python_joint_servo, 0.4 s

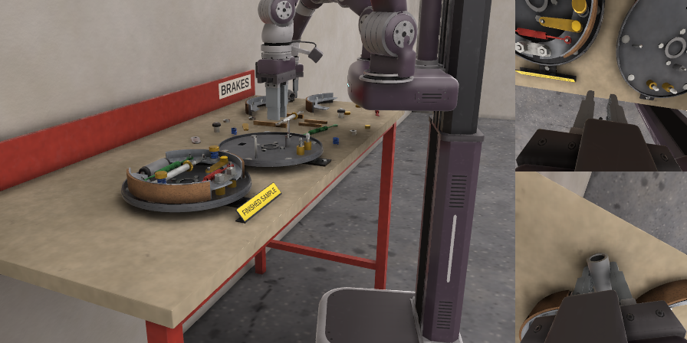R joints 51 54 20 64 1 42 20, 377 -578 879, 1 0 -100, -95 -32 -1, 29. L joints 34 9 20 120 0 30 -53, 310 359 1012, 1 1 -100, -33 -94 -1, 24. Torso joints 750. Base. Camera 161 1505 1269, 16 -93 -32, -99 -16 -2
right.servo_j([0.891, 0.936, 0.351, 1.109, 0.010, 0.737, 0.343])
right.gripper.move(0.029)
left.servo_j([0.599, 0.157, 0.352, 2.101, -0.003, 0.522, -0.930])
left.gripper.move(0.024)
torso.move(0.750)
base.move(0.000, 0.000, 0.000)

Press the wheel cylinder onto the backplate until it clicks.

right.servo_j([0.881, 0.870, 0.356, 1.156, 0.010, 0.753, 0.353])
right.gripper.move(0.020)
left.servo_j([0.603, 0.157, 0.352, 2.102, -0.002, 0.521, -0.934])
